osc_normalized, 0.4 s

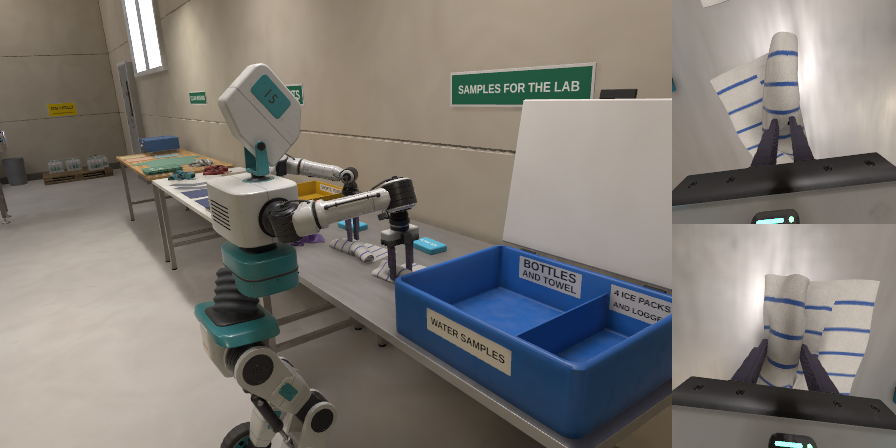R 483 -177 33, 0 0 -100, 100 -3 0, 57. L 523 186 70, 0 0 -100, -100 2 0, 20. Base. Camera -485 -1424 687, 48 83 -28, 85 -52 -7

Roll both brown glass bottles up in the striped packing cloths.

[0.001, -0.001, 0.001, -0.001, 0.007, 0.000, 0.26, 0.218, 0.011, 0.002, 0.000, 0.000, 0.000, 0.69, 0.000, 0.000, 0.000]
